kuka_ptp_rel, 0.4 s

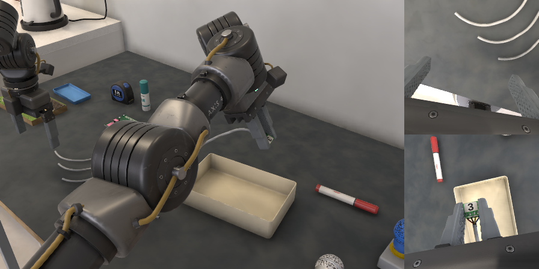R joints 99 0 -11 11 -46 -106 -48, 750 -280 191, 14 -39 -91, -99 -4 -14, 19. L joints 124 19 -126 80 -72 35 147, 600 232 107, 0 0 -100, 0 -100 0, 110. Torso joints 547. Camera 153 -529 619, 70 46 -55, 54 -84 -2

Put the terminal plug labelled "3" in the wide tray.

R: PTP_REL {A1 -0.28, A2 2.56, A3 -2.61, A4 -0.36, A5 21.80, A6 -0.51, A7 -14.29}
R: GRIP(0.2)
